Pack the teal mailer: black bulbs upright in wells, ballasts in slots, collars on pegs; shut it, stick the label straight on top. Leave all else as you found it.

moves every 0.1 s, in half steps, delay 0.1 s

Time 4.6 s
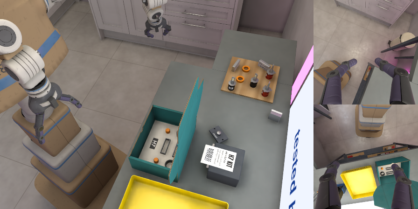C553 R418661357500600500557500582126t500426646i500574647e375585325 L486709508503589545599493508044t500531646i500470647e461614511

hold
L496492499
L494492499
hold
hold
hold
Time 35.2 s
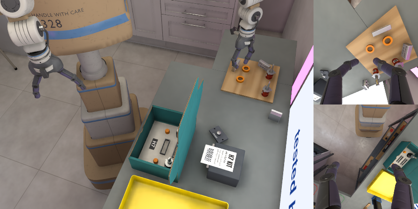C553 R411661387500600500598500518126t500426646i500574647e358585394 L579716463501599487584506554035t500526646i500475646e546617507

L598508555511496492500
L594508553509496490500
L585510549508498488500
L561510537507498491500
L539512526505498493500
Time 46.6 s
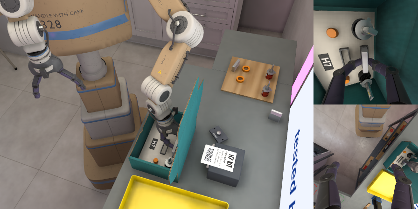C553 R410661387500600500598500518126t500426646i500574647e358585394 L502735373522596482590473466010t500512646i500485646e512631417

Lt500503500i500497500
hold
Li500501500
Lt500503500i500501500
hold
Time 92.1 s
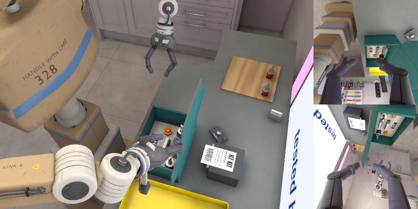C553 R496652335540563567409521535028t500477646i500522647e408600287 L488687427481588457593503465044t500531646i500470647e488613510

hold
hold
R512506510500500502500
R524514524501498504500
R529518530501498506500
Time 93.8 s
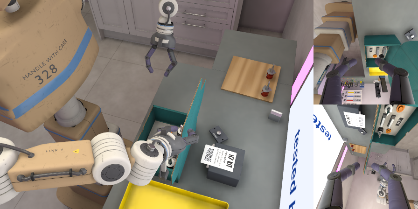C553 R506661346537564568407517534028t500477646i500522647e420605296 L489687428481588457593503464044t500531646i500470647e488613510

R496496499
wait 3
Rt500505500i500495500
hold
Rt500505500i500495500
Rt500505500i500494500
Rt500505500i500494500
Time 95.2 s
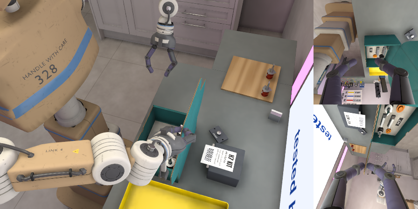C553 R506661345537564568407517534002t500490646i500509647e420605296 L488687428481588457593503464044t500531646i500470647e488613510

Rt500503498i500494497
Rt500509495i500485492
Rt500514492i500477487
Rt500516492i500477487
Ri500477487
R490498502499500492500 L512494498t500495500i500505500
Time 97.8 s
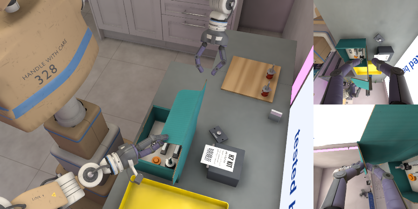C553 R492682351586508550488599505000t500490646i500505646e399643283 L533681421481588457594503465027t500522646i500478646e497608478

hold
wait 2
L494496501
hold
L494496501
hold
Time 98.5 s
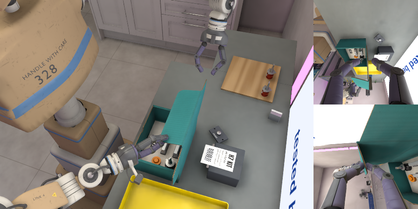C553 R492682351586508550488599505000t500491646i500505646e399644284 L533681421481588457594503465027t500522646i500478646e497607479

hold
Rt500512495i500482490
Rt500504498i500494497
Rt500499500i500501500
R498504500t500497500i500503500
R498504500t500496500i500505500
Rt500487499i500516500
Rt500487498
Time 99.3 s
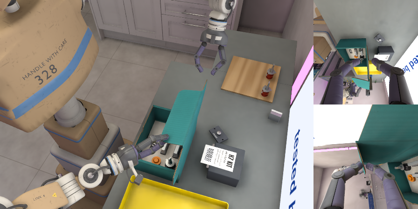C553 R492682351586508550488599505008t500484647i500509646e399644284 L533681421481588457594503465027t500522646i500478646e497607479

Rt500489498
hold
hold
Rt500503500
Rt500504500
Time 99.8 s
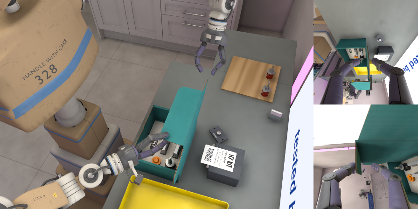C553 R492683351586508550488599505037t500469645i500522646e399644284 L533681421481588457594503465027t500522646i500478646e497607479

Rt500506500
Rt500507500
Rt500507500
Rt500506500
Rt500506500
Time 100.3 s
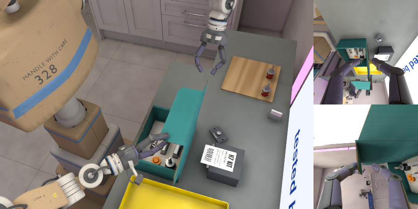C553 R492682351586508550488599505032t500474646i500522646e399644284 L533681421481588457594503465027t500522646i500478646e497607479

hold
R496496501500500502500
R494486503508500521500
R492474503514500538500
R490466502513498540500
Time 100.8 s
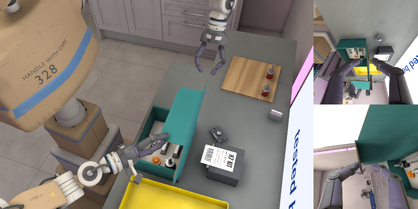C553 R492681351585515550478597509028t500477646i500522646e399642283 L533681421481588457594503465027t500522646i500478646e497607479

R489466498510498533500
R489464494508500525500
R488462492507500519500t500501499
R486462488505500517500t500500499
R484462487505500515500t500498500
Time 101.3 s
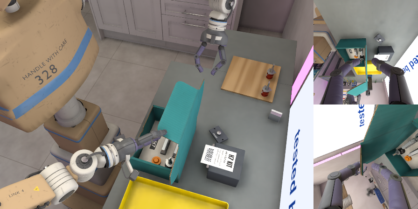C553 R489673350579532553454587517027t500478646i500522646e397627278 L533681421481588457594503465027t500522646i500478646e497607479

R478460479504500513500t500499500e476456488
R475466474505500515500e474454490 Le500500490
R486486462501502528500
R500504449497506543500
R513518447497508553500
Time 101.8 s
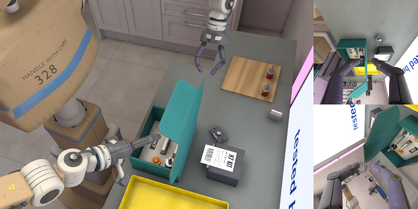C553 R485667341572546552437575520028t500477646i500522646e390615275 L533681421482588457594503465027t500522646i500478646e497607479

R523526445496510560500
R525530445496512563500
R525532445496512563500
R523532445498510561500
R523532445499510557500
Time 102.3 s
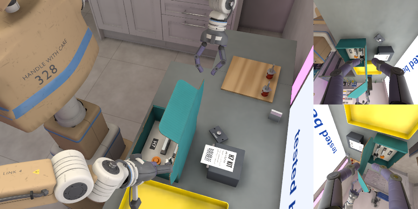C553 R491676325540579545409531526028t500477646i500522646e405603284 L533681421482588457594503465027t500522646i500478646e497607479

R520528450500510551500
R516520461501508540500
R509508480499504520500
hold
hold
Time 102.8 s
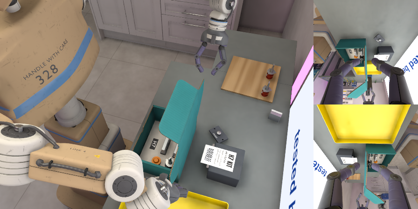C553 R495682316514588545406498533028t500477646i500522646e427606305 L533681421481588457594503465027t500522646i500478646e497607479

R494498499500500500500
hold
hold
hold
hold
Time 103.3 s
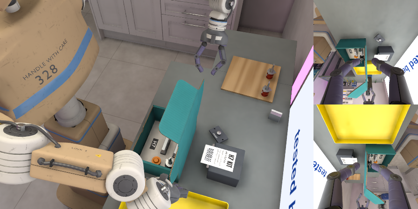C553 R495682315513588545406498533028t500477646i500522646e428607306 L533681421481588457594503465027t500522646i500478646e497607479

R492498501
hold
R492498501
hold
R494498501
hold
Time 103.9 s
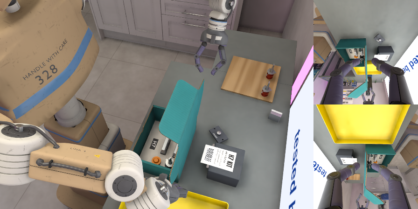C553 R495682315513588545406498533028t500477646i500522646e428606305 L533681421481588457594503465027t500522646i500478646e497607479

R495506509500500498500 L489506494500498500500
R496518525499502496500 L481520485500496498500
R497524531 L476530480500496498500
R498526527500502498500 L480530479500496498500
R499528520 L485530480
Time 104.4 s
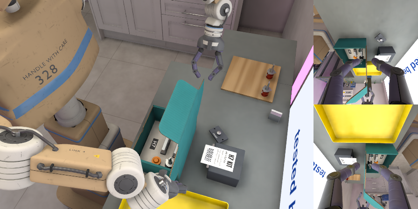C553 R495686320515588544406500534028t500477646i500522646e427607304 L530686417483588456594502467027t500522646i500478646e497610481

R499528518 L489530484
R501526516 L489526486
R500526514 L489526486
R500518510 L492520489
R497508507 L495508495
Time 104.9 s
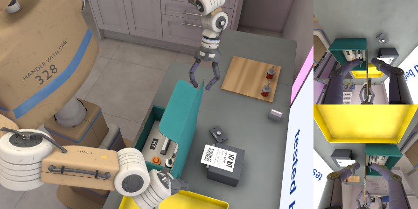C553 R496694324515588544406499534028t500477646i500522646e429612305 L528694413483588456595502468027t500522646i500478646e498616480

hold
hold
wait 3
R496496499
hold
hold
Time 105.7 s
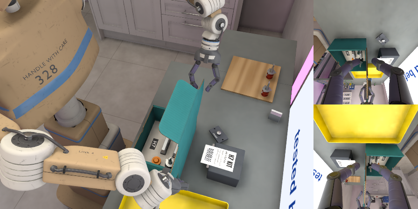C553 R497695324516588544406500534028t500477646i500522646e429613305 L528695413484588456595501468027t500522646i500478646e498616479

hold
Rt500504500i500496500 Lt500495500i500505500
hold
Ri500496500 Lt500495500i500505500
Rt500504500i500496500 Lt500495500i500505500
Ri500496500 Lt500495500i500505500
Rt500504500i500496500 Lt500495500i500505500
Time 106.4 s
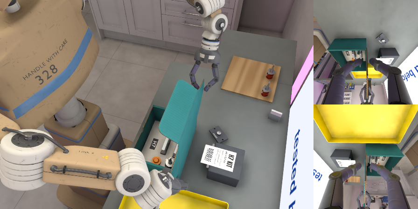C553 R497695325516588544406500534019t500482646i500518646e429613305 L528695413484588456595501468016t500516646i500484647e498616479

Rt500504500i500496500 Lt500495500i500505500
Ri500496500 Lt500495500i500505500
Rt500504500i500496500 Lt500495500i500505500
Rt500504500i500495500 Lt500495500i500505500
Ri500495500 Lt500499500i500503500
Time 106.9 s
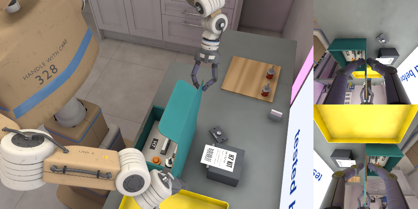C553 R497695325516588544406500534008t500488646i500512646e429613305 L528695413484588456595501468002t500509646i500491647e498616479

Rt500504500i500495500 Lt500495497i500508496
Rt500504501i500495500 Lt500491495i500515492
Rt500499500i500499499 Lt500487493i500519490
Rt500503498i500492496 Li500517491
Rt500508495i500485492 Lt500487494i500518491
Rt500512494i500481491
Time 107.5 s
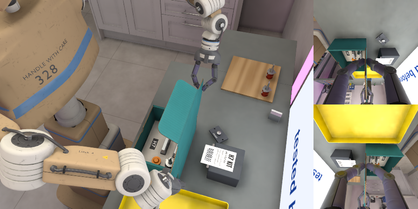C553 R497695324516588544406500534000t500491646i500508647e429613305 L528695413484588456595502468000t500507645i500493646e498616479

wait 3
Rt500512494i500484491
R494496501502502500500 L494496501500496500500
R485496505503516508500 L484496503501484508500
R475496510507530515500 L474496504505470515500
R470496513507536517500 L468496505505464517500
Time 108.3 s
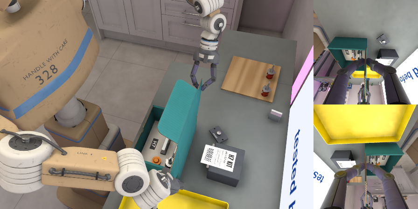C553 R495695325516588544409496542000t500492645i500506646e428613304 L527695413484588456597506476000t500507646i500493646e498617481

R470496517507536517500 L468496503505464517500
R473496519507536519500 L469496499505464519500e497502509
R477496522508538521500 L469496495505464519500e501504506
R480496526509536519500 L470496491505464519500
R480496528509538519500 L468496489507464519500
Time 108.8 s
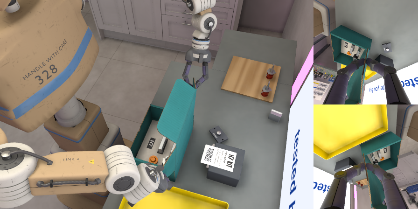C553 R489695329516588544431478569000t500492645i500506646e423614298 L520695414485588455597522511000t500507646i500493646e497619487

R482498527507536519500 L469498487507464519500
R484500527507536519500e500506502 L471500487505464519500
R487500529509536519500 L473500486505464519500
R488500528509536519500 L475500484505464519500
R490500528507538519500 L475500482505464519500
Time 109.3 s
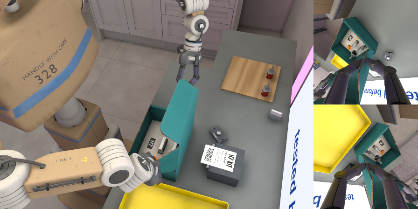C553 R486694335516588544463464586000t500493644i500507646e421616295 L513694411485588455582536544000t500507645i500492647e496622489

R493500530507538519500 L477500482507464519500
R495500529507536519500t500510496i500482491 L476502480507464519500
R497500529507536519500 L478500477505464519500
R499500531507538519500 L480500477505464519500t500490495i500520489
R499502531509538519500 L480502477507464519500
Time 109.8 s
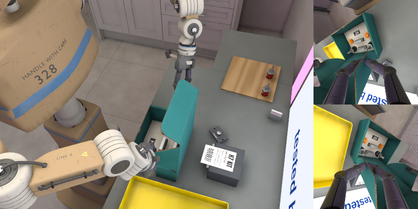C553 R485694342517588544501455590000t500493644i500508646e421619295 L508694406485588455555545570000t500506645i500492647e497624487

R495506531508536513500 L476506480504464513500
R491510532505536507500 L470510481501464506500
R482518527499526492500 L468518491495476493500
R473524521494514479500 L465524500490486479500
R470528515491506471500 L466528506487496472500
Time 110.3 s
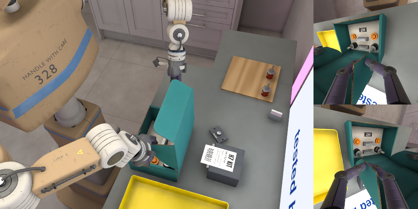C553 R483697349527588540528453584000t500494644i500508646e420624294 L502697402496588452532547582000t500505644i500491647e496629488

R470530513490502467500e463532474 L469532507487500470500e484530535
R471532511488500467500 L471534507488500467500
R473534511488498467500t500509496i500480490 L475536506488500467500t500492497
R477536510490498467500 L477536506487502468500
R479534510491500469500 L479536508489500469500
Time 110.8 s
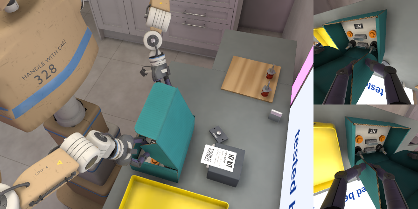C553 R477705352552579531515456588000t500493644i500508647e410634287 L495705404521579442545545577000t500505644i500491647e491638497

R485520505493500481500 L485524509495500481500i500522488
R492506501497500492500
hold
L498502500500500500500
hold
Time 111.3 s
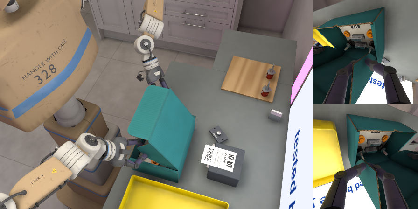C553 R475709353562574527510458590000t500493644i500508647e404642285 L493708405530574439550542576000t500505645i500491647e487645502

hold
Lt500494498i500517492
Lt500498499i500506497
Lt500501500i500499500
Lt500503500i500497500
Lt500505500i500496499
L498500498t500519501i500484499
Lt500532500i500474499
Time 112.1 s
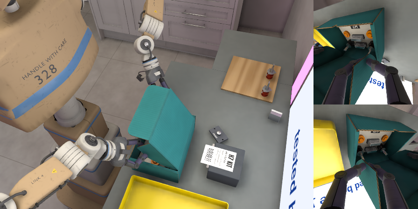C553 R475709353562574528510458590000t500493644i500508647e404642285 L493709405530574439549542576006t500510645i500487647e486645503

Lt500541498i500471500
Lt500526499
Rt500508497i500479489 Lt500508501
Lt500496502
hold
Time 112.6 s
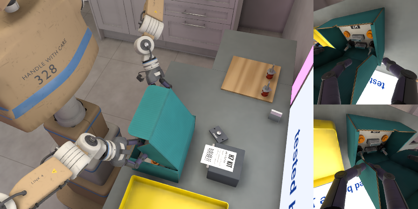C553 R475709353562574528510458590000t500493645i500508647e404642285 L493709405529574439550542576075t500549645i500457647e486646502

hold
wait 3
L496498503
L485496509
L472494515
L465494520
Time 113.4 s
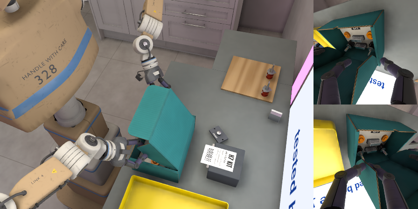C553 R475709353562574528510458590000t500493645i500508647e404642285 L492709406530574440550542576072t500545646i500456647e486646503

L465494524
L480488536
L493482546
L501480553
L504474550500504500500
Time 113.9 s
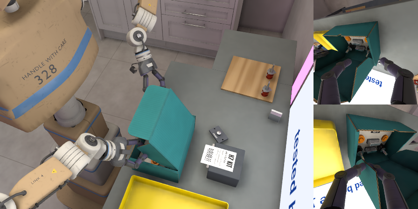C553 R475709353562574528510458590000t500493645i500508647e404642285 L486706415530574440550542576072t500545646i500456647e482644512

L507450531502526502500
L506424513507550505500
L507414495513562508500
L507410479515566508500
L506414461517568505500e562444421
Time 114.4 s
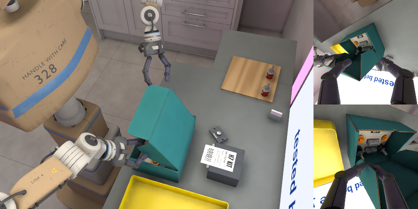C553 R475709353562574528510458590000t500493645i500508647e404642285 L488690420505578438572540556072t500545646i500456647e481629519

L505418446517570503500
L504432428517568503500
L500446413516568501500
L495466395516568497500e532426312
L492490390513560496500e501420309
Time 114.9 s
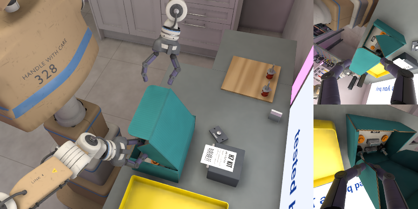C553 R475709353561574528510458590000t500493645i500508647e404642285 L489673403468585459592538507072t500545646i500456647e497615488

L493508398511552494500e478442317
L494522416507542493500e462474342
L493532436503530495500e459496375
L495534456501520496500
L497530480501510496500
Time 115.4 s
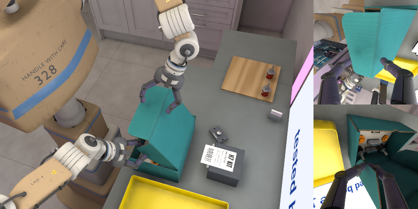C553 R474709352562574528510458590000t500493645i500508647e404642285 L487678380458589482589536472072t500545646i500456647e491602444

L497524496
L499520504
L499518504
L499510504
hold
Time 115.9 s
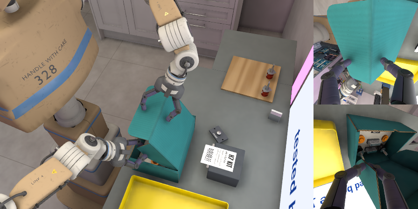C553 R475709352562574528510458590000t500493645i500508647e404642285 L487684378459590483589535470072t500545646i500456647e488606438

hold
hold
Li500501500
hold
L499500506
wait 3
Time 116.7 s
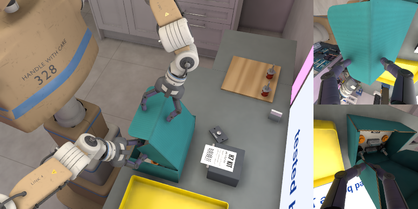C553 R474709352562574528510458590000t500493645i500508647e404642285 L487684378459590483589535470073t500545646i500455647e489606438

Rt500504499i500489495
Rt500500499i500499500 Li500502500
Rt500498500i500502500
Rt500496500i500504500
Rt500489501i500511499
Rt500474500i500522499
Rt500473500i500518500
Rt500483500
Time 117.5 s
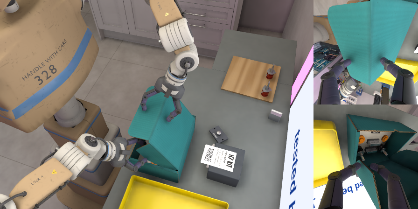C553 R475709352561574528510458590032t500474646i500523646e404642285 L487684378459590483589535470072t500545646i500456647e489606438

Rt500499500
Rt500505501
hold
hold
R498498502t500501500 Li500502500
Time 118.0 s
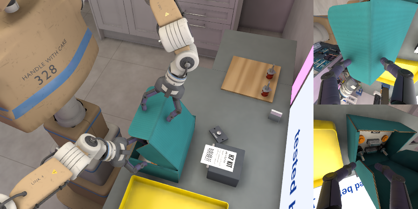C553 R475709353561574528510458590045t500469646i500530647e404642285 L487684378459590483589535470072t500545646i500456647e489606438

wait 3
R490496504
R475494506
R463494508
R460494505
R461490494
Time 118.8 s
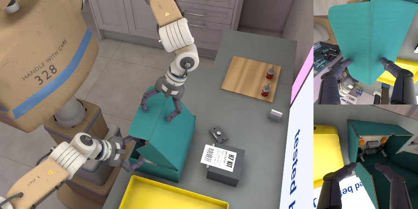C553 R470708353561574528510458590045t500469646i500530647e401642284 L487684378459590483589535470072t500545646i500456646e489606438

R464484476
R467480463
R471480458
R482484463496488501500 Li500501501
R502494475490464502500
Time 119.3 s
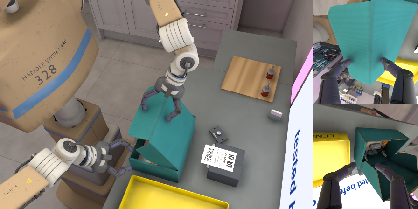C553 R461705346562574528510458590045t500469646i500530647e390639278 L487684378459590483589535470071t500545646i500457646e489606438

R518502489484448501500e520468499
R524508498480442501500 L499498504
R527510502480438499500
R527510504479438495500
R527510504481438493500 Li500500499
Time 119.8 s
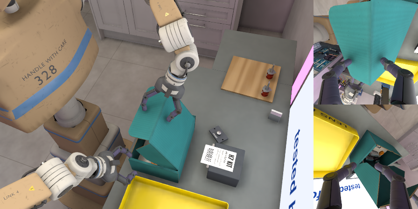C553 R465706342545579542468471590045t500469646i500530647e395632278 L487684378459590483589535470071t500545646i500457647e489606439

R527512502482438491500
R529514501484440488500
R533514503484440487500 L497498505
R533516503486440486500
R535514502487438484500
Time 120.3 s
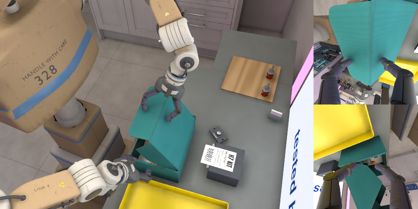C553 R472711342526583549421489561045t500469646i500530647e409630285 L487684378459590483589535470071t500545646i500457646e489606439

R528516508489452486500 Li500499500
R514518514495478493500
R505520517
R501518518
R500514514 L491506506497500492500
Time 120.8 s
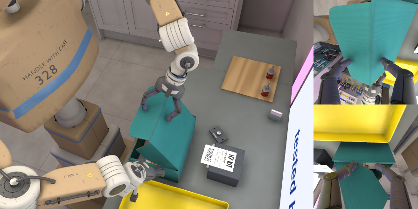C553 R479716345516584551405499531045t500469646i500530647e419630294 L487684378459590483589535470072t500545646i500456646e489606439

R502510512 L482518511492500479500
R502506510 L480526512488500467500
L483532509486500466500
L489534506487500468500
L493536505489500471500i500501501
